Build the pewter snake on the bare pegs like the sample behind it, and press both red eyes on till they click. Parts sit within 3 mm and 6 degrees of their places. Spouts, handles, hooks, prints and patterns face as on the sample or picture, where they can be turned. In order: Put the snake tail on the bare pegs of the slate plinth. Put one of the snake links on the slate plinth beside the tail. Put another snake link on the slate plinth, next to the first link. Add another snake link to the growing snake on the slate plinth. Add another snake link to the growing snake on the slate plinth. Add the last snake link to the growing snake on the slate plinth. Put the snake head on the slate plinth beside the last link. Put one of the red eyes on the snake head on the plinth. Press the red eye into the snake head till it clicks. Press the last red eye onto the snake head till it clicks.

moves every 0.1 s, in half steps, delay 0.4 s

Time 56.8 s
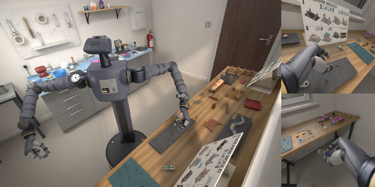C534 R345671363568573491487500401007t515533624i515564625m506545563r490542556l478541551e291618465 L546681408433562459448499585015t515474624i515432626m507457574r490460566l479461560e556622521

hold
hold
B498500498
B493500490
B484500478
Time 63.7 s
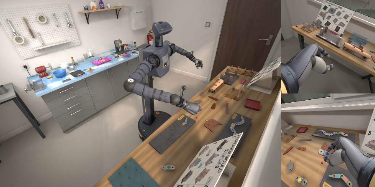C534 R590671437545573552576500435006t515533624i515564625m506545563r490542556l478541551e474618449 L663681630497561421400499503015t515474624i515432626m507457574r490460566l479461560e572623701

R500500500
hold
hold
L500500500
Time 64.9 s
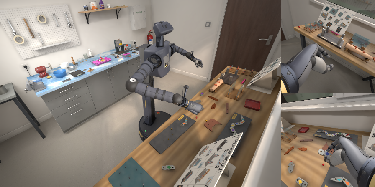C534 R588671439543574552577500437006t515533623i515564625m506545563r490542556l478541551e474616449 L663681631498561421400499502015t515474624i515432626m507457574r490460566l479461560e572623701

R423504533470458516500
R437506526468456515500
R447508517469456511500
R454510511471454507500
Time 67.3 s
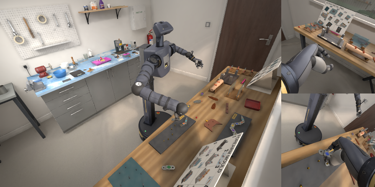C534 R552690432498600501513499599007t515533624i515564625m506545563r490542556l478541551e488625444 L663681631498561421400499502015t515474624i515432626m507457574r490460566l479461560e572623701

R501500498
R501500498498500499500
R500500500
hold
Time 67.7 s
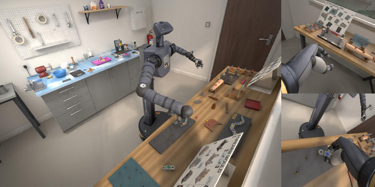C534 R554692428500600500505500600007t514533624i515564625m506545563r490542556l478541551e493626443 L663681631498561421400499502015t515474624i515432626m507457574r490460566l479461560e572623701

hold
hold
R500502500500502500500
R499506497502506501500
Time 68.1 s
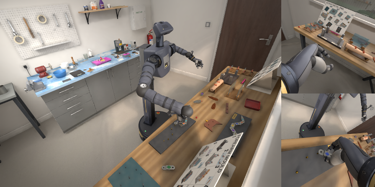C534 R554692428500600499505501600007t514533624i515564625m506545563r490542556l478541551e493626443 L662681631498561421400499502015t515474624i515432626m507457574r490460566l479461560e572623701

R497508497502508501500
R499510497500508500500
R501508498500506500500
R500508500
R500508500
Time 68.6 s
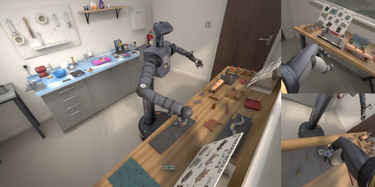C534 R554693428500600500508500600007t514533624i515564625m506545563r490542556l478541551e493626443 L662681631498561421400499502015t515474624i515432626m507457574r490460566l479461560e572623701

R500508500
R500510500
R499512502t502512496
R499510502
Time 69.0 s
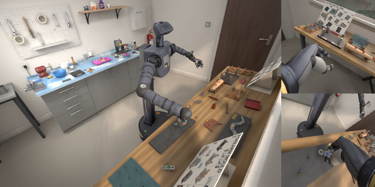C534 R554695428500600500511500599007t514533624i515564625m506545563r490542556l478541551e493627443 L662681631498561421400499502015t515474624i515432626m507457574r490460566l479461560e572623701

R500508500
R502506501
hold
R500500500
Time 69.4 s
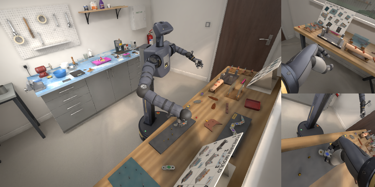C534 R554697428500600500511500599007t514533624i515563624m506545563r490542556l478541551e493628443 L662681631498561421400499502015t515474624i515432626m507457574r490460566l479461560e572623701

hold
hold
Rt501506498i501494499
Rt499500500i500499500
R500498500t500499500i500501500
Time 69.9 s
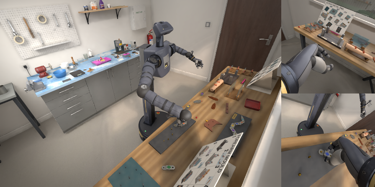C534 R554698428500600500511500599008t514532624i515564625m506545563r490542556l478541551e493628443 L662681631498561421400499502015t515474624i515432626m507457574r490460566l479461560e572623701

R500494500t500497500i500503500
R500484500t500497500i500504500
R500474506500502500500
R498470532499514502500t501496500i500501500m500499504r500498502l500499502
R496468561500528506500t501494500i500502500m500500506r500498506l500499503
R502468579502540510500t501493500i500504500m500500506l500499503
R511468584504548510500m500500506l501499506
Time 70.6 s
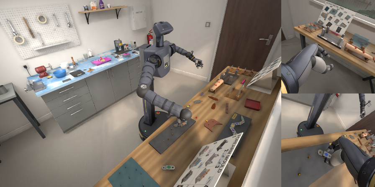C534 R554695428500600500511500599013t514529624i515568625m506545563r490542556l478541551e492627443 L663681631498561421400499502015t515474624i515432626m507457574r490460566l479461560e572623701

R519474579506552511500m500500502r500500502
R526480569507554509500m500499504r500500502
R529484560510554508500r500500502
R532488554510554508500r500500502
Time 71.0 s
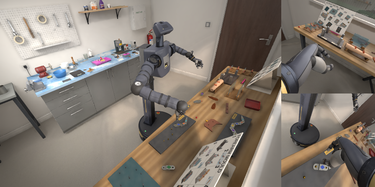C534 R554688444494600502538501592021t515522624i515572625m506544570r490540562l478540556e481621446 L662681631498561421400499502015t515474624i515432626m507457574r490460566l479461560e572623701

R531492550510554508500r500500502
R533494546510554506500r500500502
R533494540511554505500
R534496538513554505500
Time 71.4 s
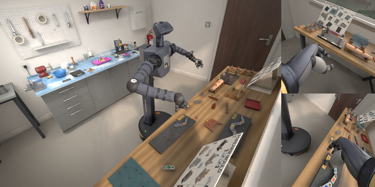C534 R560684458489599511572500569022t515521624i515572625m506543574r490540564l479540559e476618448 L662681631498561421400499502015t515474624i515432626m507457574r490460566l479461560e572623701

R533500535513554505500
R535504532514552504500
R533504529514552502500
R532506526515554500500
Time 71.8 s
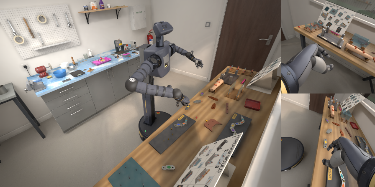C534 R568683468491597524594500535022t515521624i515572625m506543574r490540566l479540559e474617449 L662681631498561421400499502015t515474624i515432626m507457574r490460566l479461560e572623701

R529508523516552498500
R528510520516550498500
R526512515515550495500
R521514511513550495500
